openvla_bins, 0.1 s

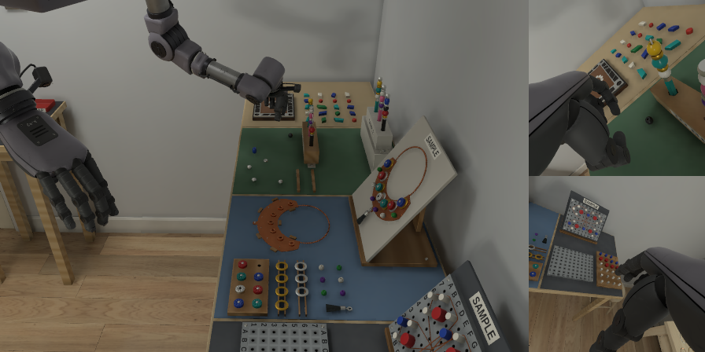R -270 35 684, 1 83 55, 87 26 -42, 96, tips 15 -12 123, 26 105 124, 5 106 125, -16 106 122, -40 102 103. L 51 -191 1542, 2 82 57, -18 57 -80, 13, tips 16 -27 108, 23 -66 110, 5 -43 74, -11 -40 66, -27 -38 59. Base. Camera 777, -1 -83 -55

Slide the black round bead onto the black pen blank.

128 128 128 128 128 128 255 128 128 128 128 128 128 128 128 128 128 128 128 128 128 128 135 134 136 128 128 128 34 128 128 128 128 128 128 128 128 128 128 128 128 128 128 128 128 128 128
